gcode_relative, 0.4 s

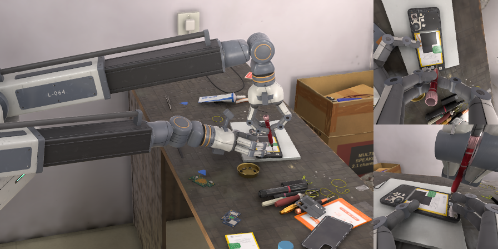R 690 473 29, 83 48 -26, 53 -83 15, 60, tips 0 -39 138, 12 38 139, -12 38 139. L 718 451 84, 15 6 -99, 98 15 16, 0, tips 0 11 129, 12 -6 130, -12 -7 130. Camera 944 -1046 875, -26 85 -46, 95 30 1

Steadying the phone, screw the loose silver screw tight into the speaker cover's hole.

T1 G91 G1 X0.0 Y0.0 Z0.0 A0.0 B0.0 C0.0 S61.2
T2 G91 G1 X0.9 Y-0.2 Z-1.5 A0.0 B0.0 C0.0 S0.0
